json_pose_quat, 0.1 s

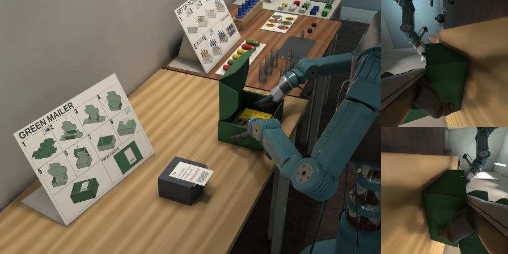R 462 -114 887, 76 5 -65, 1 100 8, 6, tips 11 34 124, 22 54 126, 3 56 126. L 462 119 894, 77 -4 -64, -1 100 -7, 24, tips 15 -27 124, 21 -66 126, 4 -66 125. Base. Camera -56 1515 1912, 37 -75 -55, -90 -44 0
{"right": {"position": [0.462, -0.114, 0.887], "rotation": [0.419, 0.021, 0.907, 0.035], "gripper": 0.006, "thumb": [0.011, 0.034, 0.124], "index": [0.022, 0.054, 0.126], "middle": [0.003, 0.056, 0.126]}, "left": {"position": [0.462, 0.119, 0.894], "rotation": [0.424, -0.019, 0.905, -0.029], "gripper": 0.024, "thumb": [0.015, -0.027, 0.124], "index": [0.021, -0.066, 0.126], "middle": [0.004, -0.066, 0.125]}, "base": [0.000, 0.000, 0.000]}

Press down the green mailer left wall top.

{"right": {"position": [0.462, -0.115, 0.885], "rotation": [0.423, 0.021, 0.905, 0.035], "gripper": 0.007, "thumb": [0.012, 0.034, 0.124], "index": [0.022, 0.055, 0.125], "middle": [0.003, 0.057, 0.125]}, "left": {"position": [0.463, 0.119, 0.894], "gripper": 0.016, "thumb": [0.015, -0.031, 0.124], "index": [0.021, -0.060, 0.126], "middle": [0.004, -0.061, 0.125]}}
